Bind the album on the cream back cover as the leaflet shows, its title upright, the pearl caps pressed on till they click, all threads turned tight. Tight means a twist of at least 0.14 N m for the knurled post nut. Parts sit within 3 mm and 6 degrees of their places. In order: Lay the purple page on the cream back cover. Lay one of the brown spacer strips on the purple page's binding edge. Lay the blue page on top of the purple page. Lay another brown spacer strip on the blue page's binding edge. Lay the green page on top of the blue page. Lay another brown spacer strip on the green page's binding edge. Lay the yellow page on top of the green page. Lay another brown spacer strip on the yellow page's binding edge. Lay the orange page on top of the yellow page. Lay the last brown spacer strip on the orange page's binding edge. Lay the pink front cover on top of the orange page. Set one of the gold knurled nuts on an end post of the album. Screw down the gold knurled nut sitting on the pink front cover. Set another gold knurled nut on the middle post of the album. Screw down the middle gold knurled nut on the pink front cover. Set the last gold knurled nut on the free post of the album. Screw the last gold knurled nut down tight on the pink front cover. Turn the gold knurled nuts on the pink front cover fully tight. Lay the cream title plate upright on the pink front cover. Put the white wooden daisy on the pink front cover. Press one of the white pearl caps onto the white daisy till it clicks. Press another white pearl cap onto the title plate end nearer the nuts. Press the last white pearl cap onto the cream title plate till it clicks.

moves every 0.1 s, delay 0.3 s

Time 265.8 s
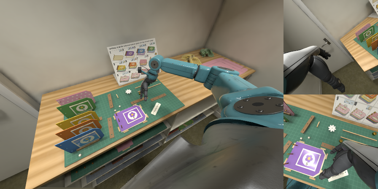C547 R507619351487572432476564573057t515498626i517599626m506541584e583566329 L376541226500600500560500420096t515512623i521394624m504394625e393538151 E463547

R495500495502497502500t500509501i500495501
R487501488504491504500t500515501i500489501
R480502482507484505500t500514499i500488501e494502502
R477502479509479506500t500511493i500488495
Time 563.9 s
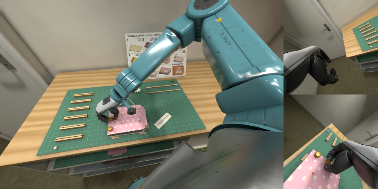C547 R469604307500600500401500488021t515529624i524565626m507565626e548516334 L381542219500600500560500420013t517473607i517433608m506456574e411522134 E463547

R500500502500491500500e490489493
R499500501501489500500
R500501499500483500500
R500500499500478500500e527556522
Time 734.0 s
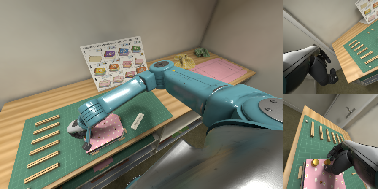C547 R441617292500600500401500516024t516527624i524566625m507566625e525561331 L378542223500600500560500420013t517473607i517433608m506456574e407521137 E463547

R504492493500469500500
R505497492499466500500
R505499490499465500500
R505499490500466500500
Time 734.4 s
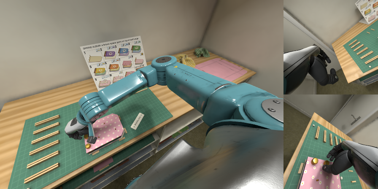C547 R442613290500600500400500493026t517525625i524566625m507566625e527557333 L378542223500600500560500420013t517473607i517433608m506456574e407521137 E463547

R506500489500466500500
R506501489500465500500
R505503490500466500500
R504505491500468500500
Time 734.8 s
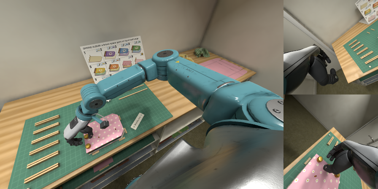C547 R444612287500600500416500446024t515527625i524566625m507566625e526552333 L378542223500600500560500420013t517473607i517433608m506456574e407521137 E463547

R503509494500474500500
R502512498500482500500
R501509500500490500500
R500504500
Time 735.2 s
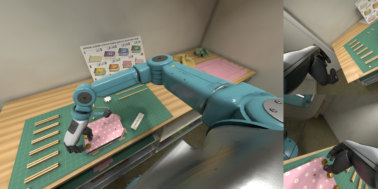C547 R446613282500600500451500413024t515527625i524566625m507566625e521556330 L378542223500600500560500420013t517473607i517433608m506456574e407521137 E463547

hold
hold
hold
Rt500506500i500495500m500495500
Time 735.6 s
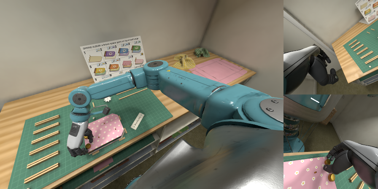C547 R447617282500600499468499405024t515527625i524566625m507566625e518560328 L378542223500600500560500420013t517473607i517433608m506456574e407521137 E463547

R500501500
Rt500506500i500494500m500495500
R500502500t500501500i500494500m500495500
R500502500t500502499i500499499m500499499
R500503500500503500500t501511497i499496498m500496498
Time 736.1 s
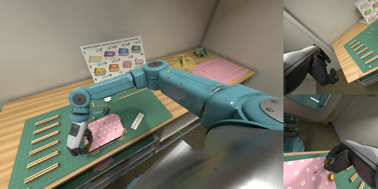C547 R447617282500600500467500405016t515531625i524562626m507562625e518560328 L378542223500600500560500420013t517473607i517433608m506456574e407521137 E463547

R500503501500516500500t502520493i498493497m499493496e509495506
R500503500501529500500t502525490i498489496m499490495
R500503500500536500500t503523491
R500502499499538500500
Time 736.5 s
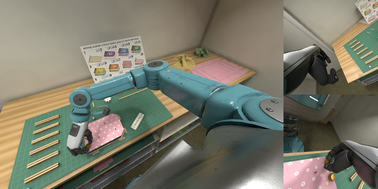C547 R447617282500600500463500407013t515532625i524560625m507560625e518560328 L378542223500600500560500420013t517473607i517433608m506456574e407521137 E463547

R500502499499538500500t506521492
R500502499499538500500t509521492m500489495
R500502499499539501500
R499501499500539501500t513521493m499489495
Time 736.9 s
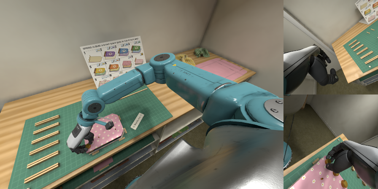C547 R447618282501600501422501437009t510535623i524559625m506560625e525555332 L378542223500600500560500420013t517473607i517433608m506456574e407521137 E463547

R499501500500539500500
R499501500499537501500t515521492i497490496
R499500498499524501500
Rt515520492i497487495m500495498
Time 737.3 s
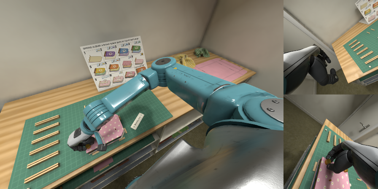C547 R447618282501600500401501488008t508536623i525559625m506559624e527559332 L378542223500600500560500420013t517473607i517433608m506456574e407521137 E463547

hold
Rt516520492
Rt512515495i497490497m500496499
Rt504505499i499497499m500499499
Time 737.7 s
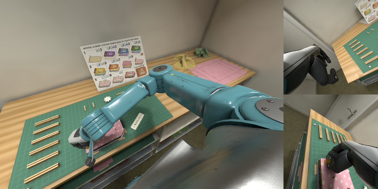C548 R447618282500600500401500516006t509537623i525560625m506556623e524565329 L378542223500600500560500420013t517473607i517433608m506456574e407521137 E463547

Rt500499500i500501500m500501500
Rt500499500
Rt501499500i500502500m500502500
R500501498t502498500i500503500m500503500
Rt503494500i500506500m500507500
Rt506492501i500504500m500508501
Rt508492501i499502500
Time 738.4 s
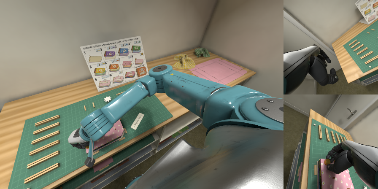C547 R447618282500600500401500516010t507534623i525561625m506557624e524565329 L378542223500600500560500420013t517473607i517433608m506456574e407521137 E463547

Rt509493501i499501500m501503501
R500500500t507495501
R500497500t505497501
R500493500t503498501
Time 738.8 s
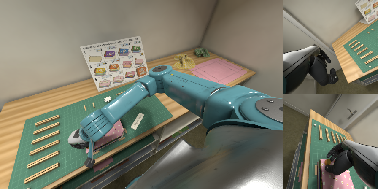C547 R447618282500600500401500516021t510529623i525566625m506565624e524565329 L378542223500600500560500420013t517473607i517433608m506456574e407521137 E463547

R500488500t499501501
R500486500t497503500
R500491500t496503500
hold
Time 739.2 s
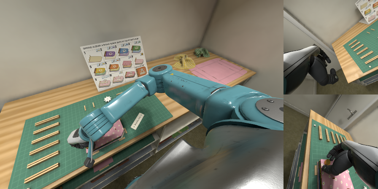C547 R447616282500600499401500516028t519523624i524567625m507567625e524565329 L378542223500600500560500420013t517473607i517433608m506456574e407521137 E463547

R500499500
Rt500501500
R500500500e499496501
R500502500e500496500 L500497500
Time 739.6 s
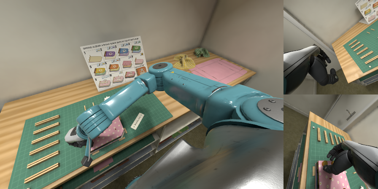C547 R447613282500600500401500516026t515526625i524567625m507567625e524563330 L378542223500600500560500420013t517473607i517433608m506456574e407521137 E463547

Re501495497 L500492499e501493499
Re503494496 L501488499e500488499
Re504492494 L501485500e499485499
Re505491493 L500483500e498484500
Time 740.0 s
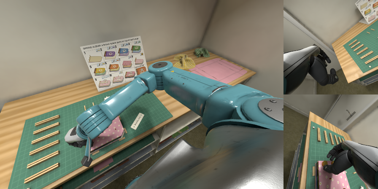C547 R447613282500600500401500516025t515527625i524567625m507567625e524562330 L378542223500600500560500420013t517473607i517433608m506456574e407521137 E463547

Re505490493 L500483500e498485500
R500500500e504491494 L500485501e498486500
Re503492495 L499487501e498488501
L499491501e498493500
